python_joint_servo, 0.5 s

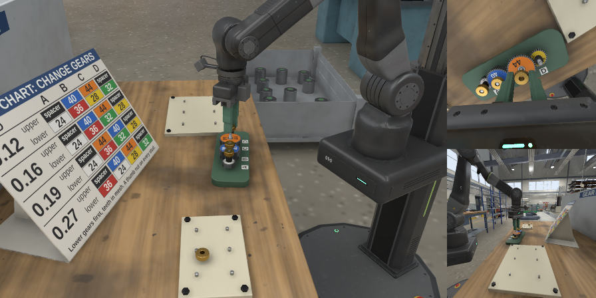R joints 9 28 96 0 56 -134, 474 -134 87, -1 0 -100, -82 -57 0, 24. Torso joints 393. Camera 924 622 529, -43 -75 -50, -87 49 0
arm.servo_j([0.161, 0.497, 1.673, 0.000, 0.975, -2.341])
arm.gripper.move(0.024)
torso.move(0.393)

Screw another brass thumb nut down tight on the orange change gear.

arm.servo_j([0.163, 0.522, 1.690, 0.000, 0.935, -2.342])
arm.gripper.move(0.015)
